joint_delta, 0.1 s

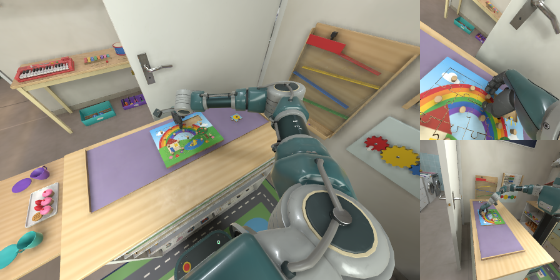R joints 81 49 -94 96 50 -59 64, 629 -175 35, 1 1 -100, 100 -6 0, 23, tips 15 26 124, 24 64 126, 6 65 125, -9 41 64, -22 40 58. Torso joints 622. Base. Camera 118 -44 540, 53 -33 -78, -53 -85 0

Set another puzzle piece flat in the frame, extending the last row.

R505499501500507492494502t500499500i500501500m500500500r500500501l500500501 B500500500
